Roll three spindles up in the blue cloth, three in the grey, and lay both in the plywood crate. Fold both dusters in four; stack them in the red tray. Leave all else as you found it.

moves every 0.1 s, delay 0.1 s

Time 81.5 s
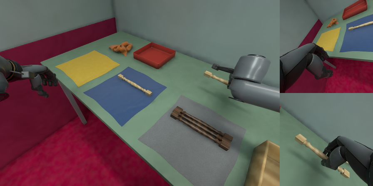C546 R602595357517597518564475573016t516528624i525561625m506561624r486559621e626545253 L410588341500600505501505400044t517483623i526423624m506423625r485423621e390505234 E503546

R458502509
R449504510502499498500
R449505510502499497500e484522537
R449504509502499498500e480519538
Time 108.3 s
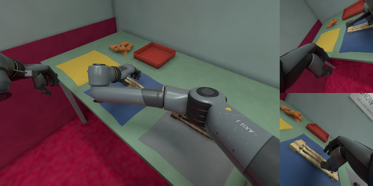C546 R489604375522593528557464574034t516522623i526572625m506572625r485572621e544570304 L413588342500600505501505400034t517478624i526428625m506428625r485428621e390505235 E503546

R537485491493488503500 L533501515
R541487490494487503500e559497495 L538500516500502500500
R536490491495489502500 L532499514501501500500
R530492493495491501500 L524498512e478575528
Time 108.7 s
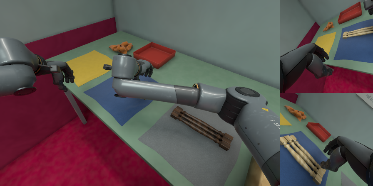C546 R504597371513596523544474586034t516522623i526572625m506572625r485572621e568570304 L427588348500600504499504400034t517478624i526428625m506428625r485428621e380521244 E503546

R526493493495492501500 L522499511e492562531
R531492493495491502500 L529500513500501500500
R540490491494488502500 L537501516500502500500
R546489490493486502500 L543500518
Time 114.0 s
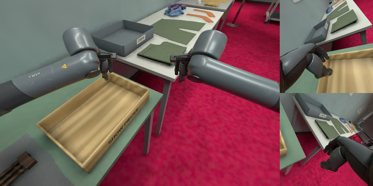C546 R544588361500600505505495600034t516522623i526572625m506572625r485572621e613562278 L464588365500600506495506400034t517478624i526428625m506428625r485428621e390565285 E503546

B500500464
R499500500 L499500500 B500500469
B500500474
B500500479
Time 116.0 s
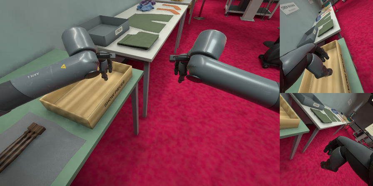C546 R543588361500600505505495600034t516522623i526572625m506572625r485572621e613562278 L463588365500600506495506400034t517478624i526428625m506428625r485428621e390565285 E503546

B431500501
B433500501
B435500501
B438500501
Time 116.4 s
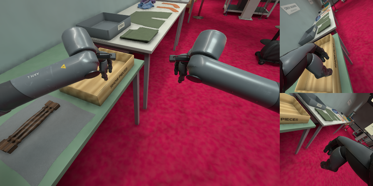C546 R543587361500600506505494600034t516522623i526572625m506572625r485572621e613562279 L463588365500600506495506400034t517478624i526428625m506428625r485428621e390565285 E503546

B443500500
B449500500
B456500500
B463500501
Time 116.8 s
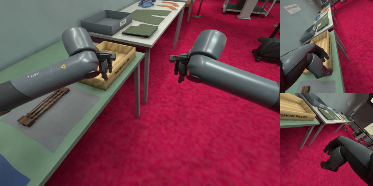C546 R543587361500600506505494600034t516522623i526572625m506572625r485572621e613562279 L463587365500600506495506400034t517478624i526428625m506428625r485428621e390565285 E503546

B471500501
B478500500
B487500500
hold
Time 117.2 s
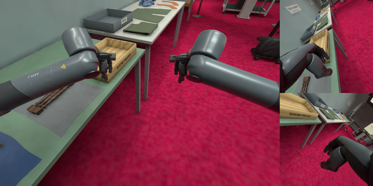C546 R543587361500600506505494600034t516522623i526572625m506572625r485572621e613562279 L463588365500600506495506400034t517478624i526428625m506428625r485428621e390565285 E503546

B500500505
B500500512
B500500521
R498498499 L498499498500499500500 B500500530
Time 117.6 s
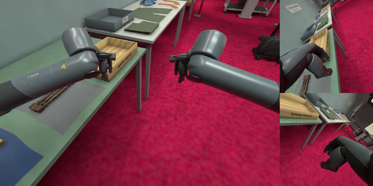C546 R543588361500600505505495600034t516522623i526572625m506572625r485572621e612562278 L463588364500600505495505400034t517478624i526428625m506428625r485428621e390565284 E503546

R498499500 B500500538
B500500544
L499500500 B500500550
B500500556
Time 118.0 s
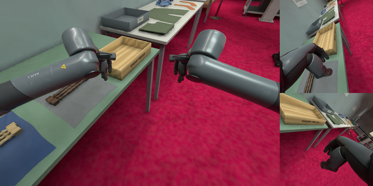C546 R543588361500600505505495600034t516522623i526572625m506572625r485572621e612562279 L463588364500600505496505400034t517478624i526428625m506428625r485428621e390565285 E503546

R499499499 B500500563
B500500568
R499500500 L499500500 B500500572
R499500500 B500500576
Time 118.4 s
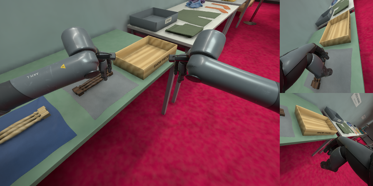C546 R543588361500600505505495600034t516522623i526572625m506572625r485572621e612562279 L463588364500600505496505400034t517478624i526428625m506428625r485428621e390565285 E503546

B500500579
B500500581
B500500582
B500500583
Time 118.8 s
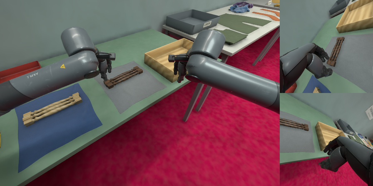C546 R543588361500600505505495600034t516522623i526572625m506572625r485572621e612562279 L463588364500600505496505400034t517478624i526428625m506428625r485428621e390565285 E503546

B500500583
B500500582
B500500580
B500500577
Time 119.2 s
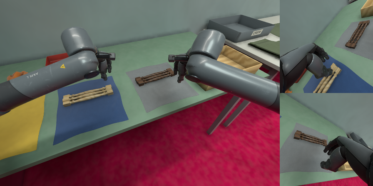C546 R543588361500600505505495600034t516522623i526572625m506572625r485572621e612562279 L463588364500600505496505400034t517478624i526428625m506428625r485428621e390565284 E503546

B500500574
B500500569
B500500564
B500500558
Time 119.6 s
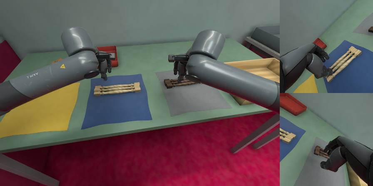C546 R543588361500600505505495600034t516522623i526572625m506572625r485572621e612562279 L463588364500600505496505400034t517478624i526428625m506428625r485428621e390565284 E503546

B500500552
L501500500 B500500545
R501500499 B500500538
B500500530
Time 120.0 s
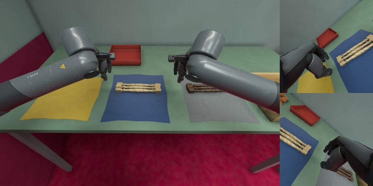C546 R543588361500600505505495600034t516522623i526572625m506572625r485572621e612562279 L463588364500600505496505400034t517478624i526428625m506428625r485428621e390565285 E503546

R502500500 B500500522
L501500500 B500500514
R502500500 L502500500 B500500507
hold
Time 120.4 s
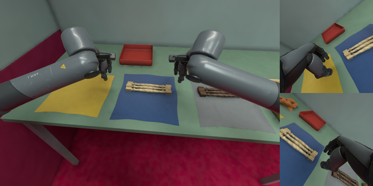C546 R543588361500600505505495600034t516522623i526572625m506572625r485572621e612562279 L463588365500600505496505400034t517478624i526428625m506428625r485428621e390565285 E503546

hold
hold
hold
R500498500 L500498500
R500493500e500493500 L500492500e500493500
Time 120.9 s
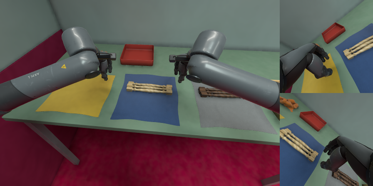C546 R543588361500600506505494600034t516522623i526572625m506572625r485572621e612562279 L463588365500600505496505400034t517478624i526428625m506428625r485428621e390565285 E503546

R500484500e500484500 L500485500e500484500
R500478499e500479500 L500479499e500479500
R500478499e500479500 L500478499e500479500
R500482500e500481500 L500482500e500481499
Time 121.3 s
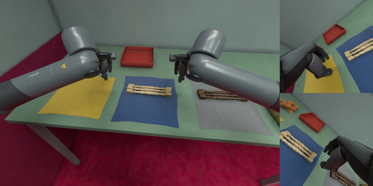C546 R543587361500600506505494600034t516522623i526572625m506572625r485572621e612562279 L463587365500600505496505400034t517478624i526428625m506428625r485428621e390565285 E503546

R500490500e500488500 L500489500e500488499
R500497500 L500497500
hold
hold
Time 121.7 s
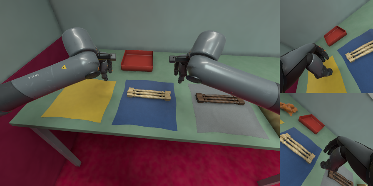C546 R543588361500600505505495600034t516522623i526572625m506572625r485572621e612562279 L463588364500600505496505400034t517478624i526428625m506428625r485428621e390566285 E503546

L499499500
hold
R499500500 E497503
E491510
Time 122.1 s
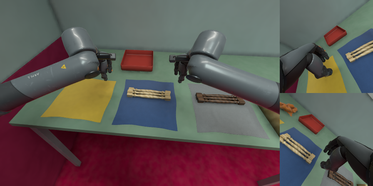C546 R543588361500600505505495600034t516522623i526572625m506572625r485572621e612562279 L463588365500600505496505400034t517478624i526428625m506428625r485428621e390565285 E503546

R500500500 E487514
hold
hold
hold
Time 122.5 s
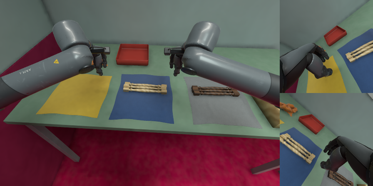C549 R538587363500600506501494600034t516522623i526572625m506572625r485572621e610561284 L457587363500600505500505400034t517478624i526428625m506428625r485428621e388564281 E500548

L501500500
hold
hold
hold
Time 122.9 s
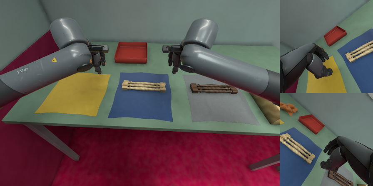C549 R537587364500600505500495600034t516522623i526572625m506572625r485572621e610561285 L457587363500600505501505400034t517478624i526428625m506428625r485428621e388564280 E500549

R500502503t500496500i500504500m500503500r500504500 L502502503t500504500i500496500m500496500r500496500
R500506508m500504500 L505506508
R498512515499501500500 L510511517499501500500
R497517521 L515516524499502500500
R496521527499502500500 L519521530499502500500
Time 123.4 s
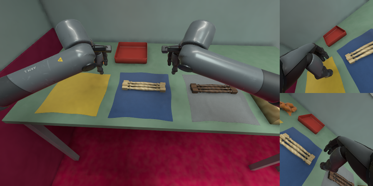C549 R537589367500600505501495600041t516518623i526575625m506576625r485576621e608562287 L459589367500600505500505400041t517482624i526424625m506424625r485424621e391566284 E500549

R497524530499502500500 L520524533499502500500
R496524531499502500500 L521525535499502500500
R496524531499502500500 L522525535499502500500
R496524530499502500500 L522524534499502499500
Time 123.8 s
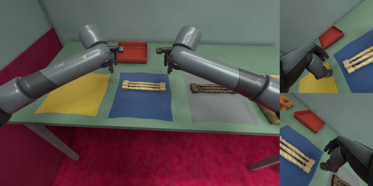C549 R535599380500600502503498600041t516518623i526576625m506576625r485576621e600567292 L468599381500600502497502400042t517482624i526424625m506424625r485424621e402570293 E500549

R497525529 L521524533
R497525527499501500500e480505511 L518525530500501500500
R497525523499502500500e481504510 L515526525499501500500
R498525516 L511525519
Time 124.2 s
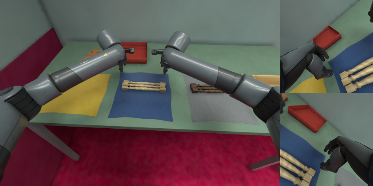C549 R533610392500600500505500600041t516518623i526576625m506576625r485576621e591570298 L477610395500600500494500400042t517482624i526424625m506424625r485424621e417573301 E500549

R498525511500500500500 L506525512500501500500
R499523506 L503522506e509505501
R499520502500500501500 L501521503500500500500e505503500
R500517500 L500517501e503504499
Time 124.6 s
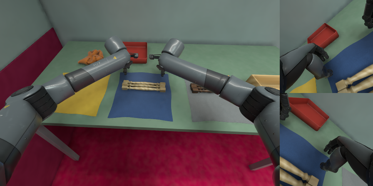C549 R533621398500600498506502600041t516518623i526576625m506576625r485576621e585573300 L480621401499600498493498400042t517482624i526424625m506424625r485424621e425575303 E500549

R499513500500500500500 L500513500
R501509500 L501509500
R501505500 L501506500
hold
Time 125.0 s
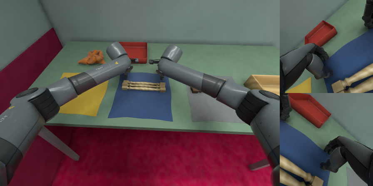C549 R533627398500600498506502600041t516518623i526576625m506576625r485576621e584575300 L480627402500600498493498400042t517482624i526424625m506424625r485424621e426576303 E500549

hold
hold
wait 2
R499499500 L499499500
hold
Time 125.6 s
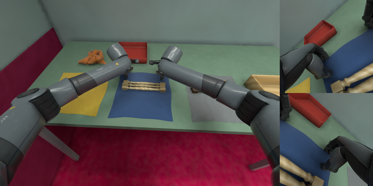C549 R533628398500600498506502600041t516518623i526576625m506576625r485576621e584575300 L480628402500600498493498400042t517482624i526424625m506424625r485424621e426577303 E500549

hold
hold
R500502499 L500501499
R500504499 L500504499
R500506499 L500506499
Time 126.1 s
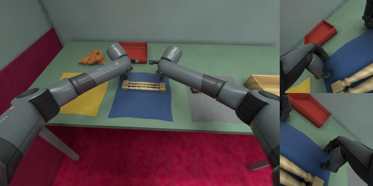C549 R533628398500600498506502600041t516518623i526576625m506576625r485576621e584576300 L480628402500600498493498400042t517482624i526424625m506424625r485424621e426577303 E500549

R500506499 L500507499
R500506499 L500506500
hold
R500506500
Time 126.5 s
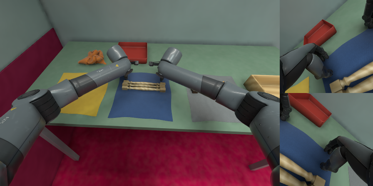C549 R533629398500600499506501600041t516518623i526576625m506576624r485576621e584576300 L480629402500600499493499400042t517482624i526424625m506424624r485424621e426578303 E500549

hold
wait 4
Rt500505500i500495500m500495500r500495500 L500505499t500494500i500505500m500504500r500505500
R500506499
R500505497r500495500 L499505498t500494500m500504500r500505500
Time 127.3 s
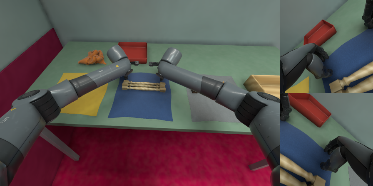C549 R532629399500600499506501600037t516520623i526574625m506574624r485574621e584577300 L480629402500600500493500400037t517479624i526426625m506426624r485426621e426578303 E500549

R501505496t500504500i500495500m500496500r500495500 L499505497t500496500i500505500m500504500r500505500
R501505496m500496500r500495500 L499505496t500496500m500504500r500504500
R500505496t500503500i500495500m500496500r500495500 L499505496t500496500i500504500m500504500r500504500
R500506497t500503500i500495500m500496500r500495500 L499505497t500496500i500504500m500504500r500504500
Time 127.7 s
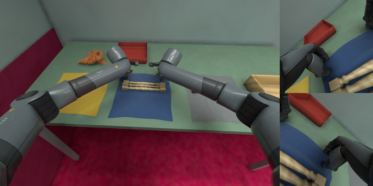C549 R532629397500600499506501600027t516525623i526569625m506568624r486567621e584577299 L480629401500600500493500400026t517474624i526431624m506431624r486432621e425578303 E500549

R501506497t500503500m500496500r500495500 L499505497t500496500i500504500m500504500r500504500
R501505496t500503500i500496500m500496500r500495500 L499505497t500496500i500504500m500504500r500504500
R501505496t500503500i500496500m500496500r500495500 L499505496t500496500i500504500m500504500r500504500
R501505496t500504500i500496500m500496500r500495500 L499505496t500496500i500504500m500504500r500504500
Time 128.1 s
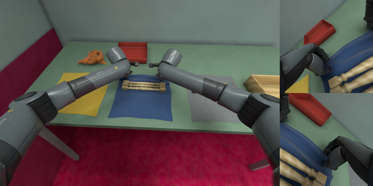C549 R532629396500600499506501600019t517528623i525564624m506563624r486561621e585577299 L480629399500600499493499400016t517469624i525436624m506436624r486437621e424579302 E500549

R501505496t500504500i500496500m500496500r500495500 L499505497t500496500i500504500m500504500r500505500
R501505497t500504500i500496500m500496500r500495500 L499505497t500496500i500504500m500504500r500505500
R501505497t500504500i500496500m500496500r500495500 L499504497t500496500i500504500m500504500r500505500
R501505496t500504500i500496500m500496500r500495500 L499505497t500496500i500504500m500504500r500505500
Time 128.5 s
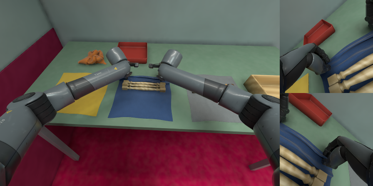C549 R532629395500600499506501600009t517533623i525559624m506558624r487555621e586577298 L480629398500600499493499400007t517464624i525440624m506441624r487443621e423579301 E500549

R501505496t500504500i500496500m500496500r500495500 L499505497t500496500i500504500m500504500r500505500
Rt500504500i500496500m500496500r500495500 L498505497t500495500i500505500m500504500r500505500
Rt500504500i500496500m500496500 Lt500494500i499505500m500505500r500505500
Rt500505500i500495500m500495500 Lt500493500i499506500m500505500r500504500
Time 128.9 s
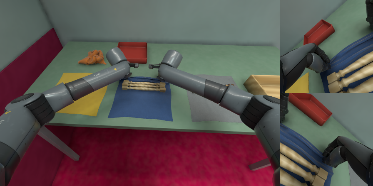C549 R532629394500600499506501600001t517536624i524555625m506554624r487549621e587578298 L480629397500600499493499400000t517461624i524444625m506445625r487449621e422579301 E500549

Rt500505500i500495500m500495500 Lt500493499i499506499m500505500
R502506499t500503500i499494499m500495500 Lt500494499i499508499m500506500
R501506499t501511497i499494498m500497499 Lt502481493i499510496m500505497
Rt503527490i499485494m500492496 Lt504467486i499518492m500509495
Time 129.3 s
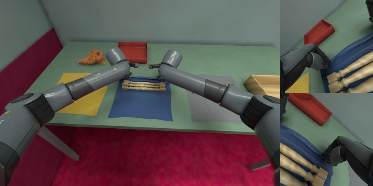C549 R532629393500600499506501600000t517536625i524552625m506550625r487548621e587578298 L480629397500600499493499400000t517460625i524448625m506449626r487452621e422579301 E500549

R501506500t505539480i498478489m500489493 Lt506456476i498523488m500513492
Rt506541478i498476488m500487493 L498506500t507458477m500513493
hold
L499506501t509462479
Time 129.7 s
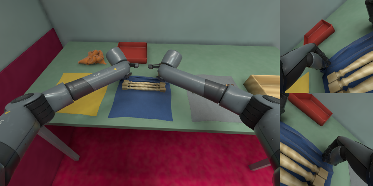C549 R532629393500600499506501600000t516540624i524550625m506550625r487548621e587578298 L480629397500600499493499400000t513451623i524452624m506449625r487452621e422579301 E500549

Lt509465480
R503506500
hold
R502505500
R502503500 L500503500
R501500500 L500500500
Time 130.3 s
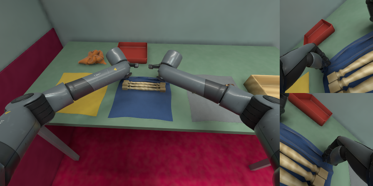C549 R532629393500600499506501600000t515539624i524549624m506550625r487548621e587578298 L480629397500600499493499400000t514451622i524452624m506448625r487452621e422579301 E500549

R500496500 L501496499i498521489
R500492499 L501492498
R500489497 L501489497
R499488496 L500488497
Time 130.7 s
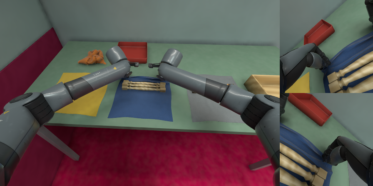C549 R532627392500600498506502600000t515539624i524549624m506550625r487548621e587577297 L480627396500600498493498400000t514450622i524451624m506447626r487452621e421579300 E500549

R498488496 L499488497
R499490497 L499490497
R500494498 L500494498
R500497500 Lt503507501i500498500m500502498r500496500
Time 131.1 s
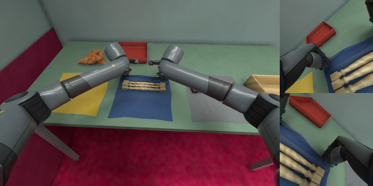C549 R531623391500600498506502600000t515539624i524549624m506550625r487548621e589575297 L480623394500600498493498400000t514450622i524451624m506447626r487452621e420577300 E500549

L500499500
Lt502507501i500498500m500502499
Lt502496498i500503499m500503499r500499500
Lt503490496i500506498m500504498
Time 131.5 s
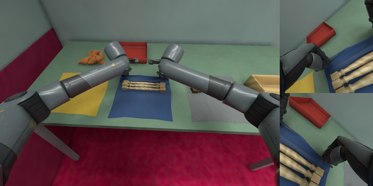C549 R531622391500600498506502600000t515539624i524549624m506550625r487548621e589575297 L480622394500600498493498400000t514455623i524449624m506448625r487449621e420577300 E500549

Lt502496498i500502499m500502499
R501501499 L501500500t501502500i500499501m500500499
Lt501503500
R501500500 L501500500t501501499i500499500
Lm500500501
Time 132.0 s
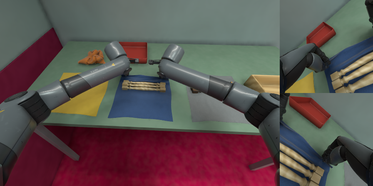C549 R532622391500600498506502600000t515539624i524549624m506550625r487548621e589575297 L480622394500600498493498400000t514456622i524449625m506447625r487448621e420577301 E500549

Lt500500499
hold
Lt501499499i500496501m500501499
hold
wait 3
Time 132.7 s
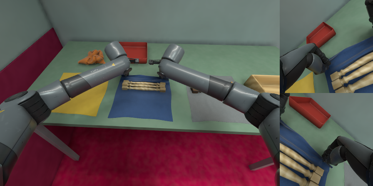C549 R532622391500600498506502600000t515539624i524549624m506550625r487548621e589575297 L480622394500600498493498400000t513459621i524452624m506447626r487448621e420577301 E500549

Lt501499500i500495501m500501500
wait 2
L500500500t501504500i501490502m500497500r500496501
L500500501t501515501i502482503m500491499r499488501
L500500502t500522501i502475502m500482500r499485500
L500500503t501519500i502479500m500486499r498484500
L500500503501500500500t501510500i501488498m500489500r499491499
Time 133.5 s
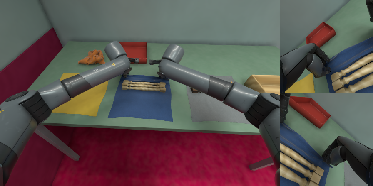C549 R532622391500600498506502600000t515539624i524549624m506550625r487548621e589575297 L480622395500600498493498400025t513475622i525433628m506434625r486436621e420577301 E500549

L501500503t502503501r499494500
L500501503501500499500i500499499
L500501504t501499501
L500503504i500501499
